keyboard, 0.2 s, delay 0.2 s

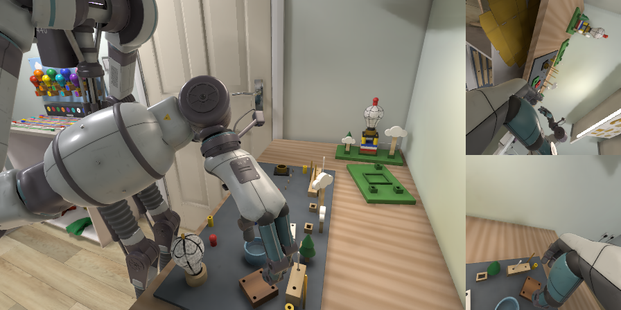R 25 305 306, 2 100 0, 44 -1 -90, 65, tips 21 15 153, 30 100 155, 6 101 154. L -97 269 869, 10 -62 -77, -60 -66 45, 119, tips 21 14 152, 30 -130 154, 6 -130 154. Base. Camera 415, -3 40 92, 100 7 0

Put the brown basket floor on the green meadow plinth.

R> a2 f15 e1 x1 index 0 2 0
